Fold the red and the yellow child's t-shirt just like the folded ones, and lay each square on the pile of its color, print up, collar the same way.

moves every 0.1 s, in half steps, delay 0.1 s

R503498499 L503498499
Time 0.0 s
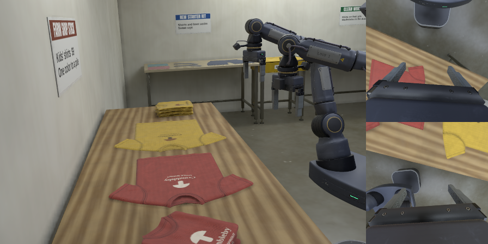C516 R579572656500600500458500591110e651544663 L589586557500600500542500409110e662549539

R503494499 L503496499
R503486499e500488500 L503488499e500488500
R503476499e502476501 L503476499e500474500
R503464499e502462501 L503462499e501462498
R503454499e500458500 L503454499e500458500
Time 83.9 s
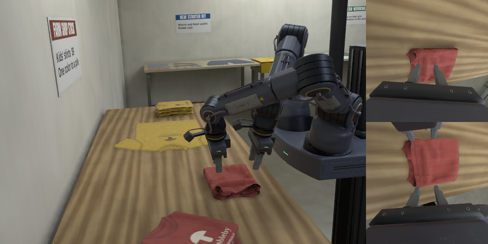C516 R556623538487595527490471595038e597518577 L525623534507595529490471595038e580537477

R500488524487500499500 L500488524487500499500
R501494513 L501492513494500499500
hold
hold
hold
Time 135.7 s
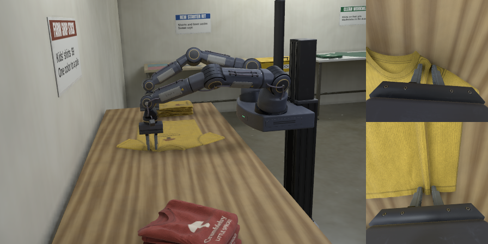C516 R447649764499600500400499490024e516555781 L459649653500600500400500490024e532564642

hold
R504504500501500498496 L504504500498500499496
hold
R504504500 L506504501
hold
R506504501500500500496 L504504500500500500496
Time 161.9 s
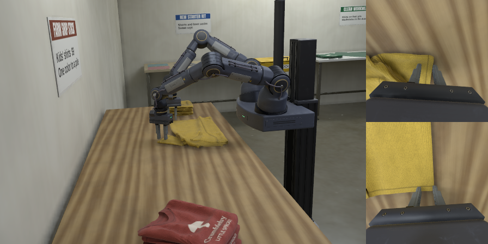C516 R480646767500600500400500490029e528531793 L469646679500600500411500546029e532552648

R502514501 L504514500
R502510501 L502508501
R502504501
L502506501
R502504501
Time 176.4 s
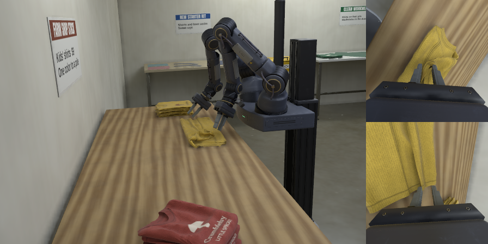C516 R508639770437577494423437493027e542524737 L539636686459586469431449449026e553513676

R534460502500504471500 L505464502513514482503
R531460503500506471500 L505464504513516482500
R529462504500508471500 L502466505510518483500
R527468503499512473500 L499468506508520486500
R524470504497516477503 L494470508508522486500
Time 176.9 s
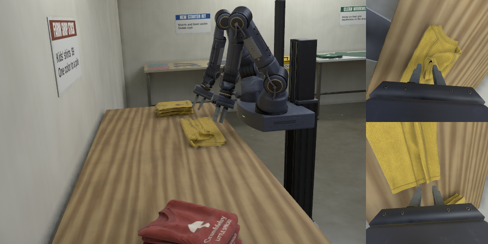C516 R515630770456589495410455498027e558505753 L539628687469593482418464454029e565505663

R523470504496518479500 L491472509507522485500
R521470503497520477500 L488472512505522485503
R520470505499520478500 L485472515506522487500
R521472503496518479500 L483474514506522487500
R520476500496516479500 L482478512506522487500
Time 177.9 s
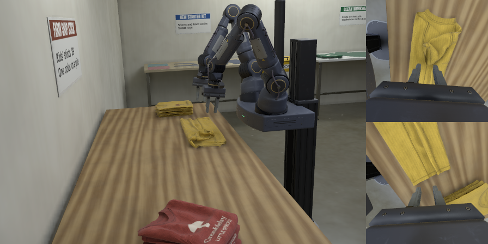C516 R523619771486599499404487525030e573498792 L532618693486599499403486481032e573504649

hold
R502498501
L503498499500502500500
L500498500500504500500
L496500498498508499500
L492500499499516497500
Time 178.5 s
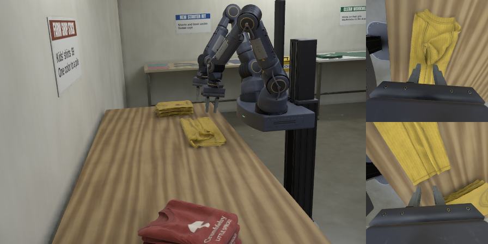C516 R523619771486599499404487525030e573498792 L532617693486599499402486483032e573505648

L489500500499522497503
L486502498499526497500
L486504496497528497500
L486504498497530497500
L486504498499532497500
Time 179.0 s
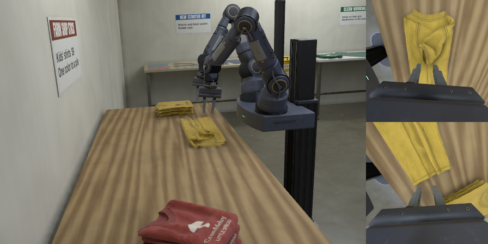C516 R523619771486599499404487524030e573498792 L528618692489599500401489504035e570507646

L486506498499532497500
L486508496499530497500
L488508497497530497500
L488508497497530497500
L488510497499530497503
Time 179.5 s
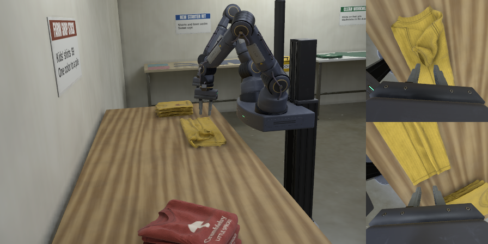C516 R523619771486599499404487524030e573498792 L524621692493600501406493534035e564512644

L486510496499530497500
L488512497499532497500
L488512497497532497500
L491514496497530497500
L491514496499530497500
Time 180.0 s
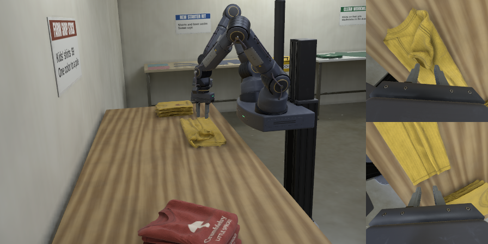C516 R523619771486599499404487524030e573498792 L520624691496600501420497559038e559516641

L491514496499530497500
L492514494497530497503
L491516496497530497500
L491518496499532497500
L492522494499530497500
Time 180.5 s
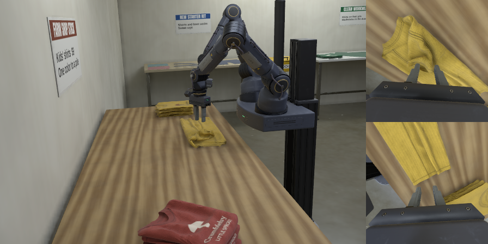C516 R523619771486599499404487524030e573498792 L518628690499600500437500577038e556521640

L492526494500530500500
L492532494500530500500e477532488
L491538496500532500500
L493542497500530500500
L497542497500528500500
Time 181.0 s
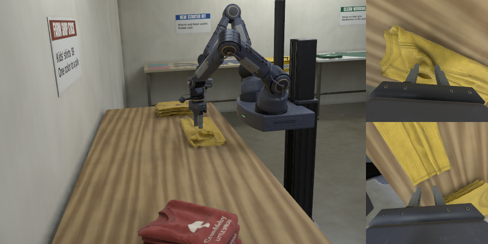C516 R523619771486599499404487524030e573497792 L515636688500600500461500592041e550528638

L507538499499520502500
L518534499501512503500
L529522500500504504500
L535512500499500506500
L539506500500500511497
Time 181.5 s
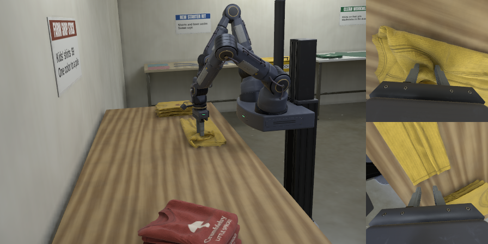C516 R523619771486599499404487524030e573497792 L519645688498600500472500596041e547532638

L542504499499500513509
L542500499500500511500
L544500500498500510500
L544500500499500508500
L547500499499500508500
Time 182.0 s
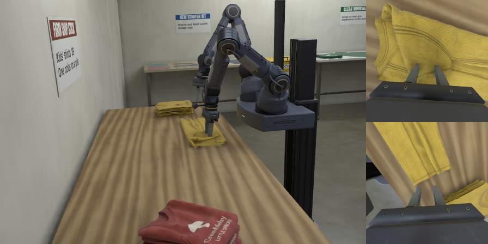C516 R523619771486599499404487524030e573497792 L530646688488599499473498596040e549526642

L543498497500500509500
L540496498499500508500
L537488501
L532478501499500502500
L522470501
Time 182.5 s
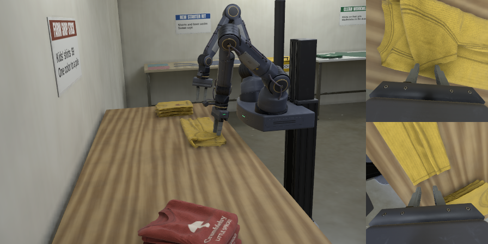C516 R523619771486599499404487524030e573497792 L539643688483598498473497596040e552522644

L513466501501500498500
L505464504502502496500
L501464507500502496497e531480490
L495466511501502494500
L492468514501502494500
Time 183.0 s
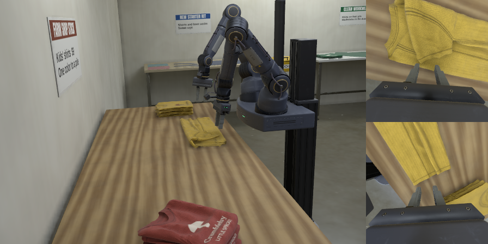C516 R523619771486599499404487525030e573498792 L541636689485599498474498596040e559516643

L490468517500502496500
L486468522500500496500
L481468527500502496500
L478470530501502494500
L478472530
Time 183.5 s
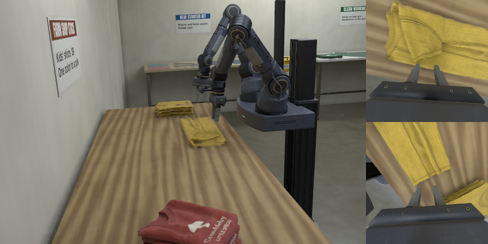C516 R523619771486599499404487524030e573498792 L537627694490599499475499597037e562514643

L476474529500500496497
L481482522499502497497
L486488516501502498500
L492494507
hold
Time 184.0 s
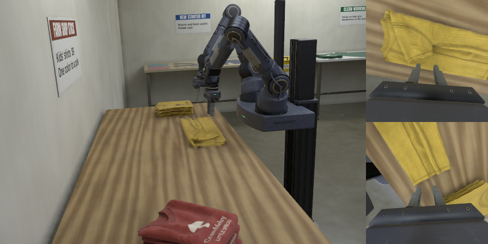C516 R523619771486599499404487524030e573498792 L531623700493600499476499597034e559515644

hold
hold
hold
L502498501
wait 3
R504500500498504499500 L495500506
R506500501498510499500 L486500516501500498500
R508500501498516499500 L476500529499502497500
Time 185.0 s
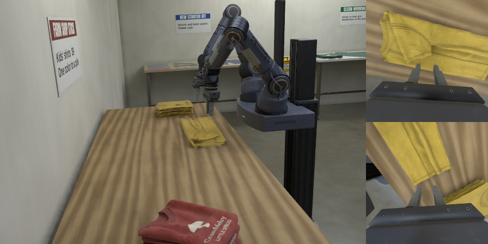C516 R523619771487599498404487526030e573498793 L530623701493600499476499597034e559516645

R511500500498520499500 L469498539499504497500
R515502500498526499500 L465498548500504496500
R517504501496528498500 L463500553502504496500
R515506500496530498500 L462500555502504496500
R515506500496530498500 L461500557502504496497
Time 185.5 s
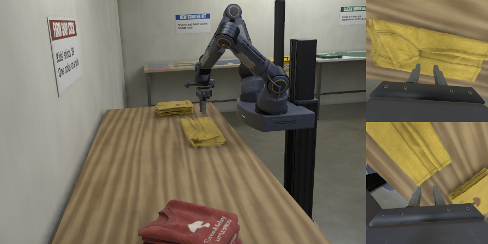C516 R526620771487599499412489546030e574497792 L521623713497600499479500598034e550521651

R513508499496530498500 L463500558500504496497
R513510501496530498500 L467500555500504496500
R512510499496530498500 L468500556502504496500
R512510499496530498500 L468500556502504496500
R510512498496530498500 L470502557502504496500
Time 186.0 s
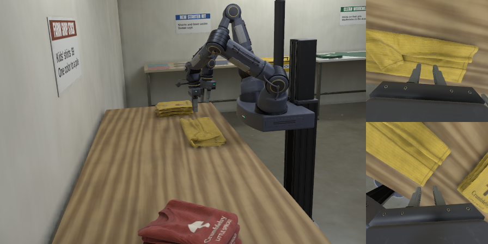C516 R529622771488599499427492568030e573497790 L512623727501600500483500598031e540529662

R509514500496530498500 L473502556502504496500
R508514497496530498500 L474502558502504496500
R506514496496530498500 L475502557502504496500
R503516497498530499500 L476506557
R503518497497530501500 L478512558501502498500
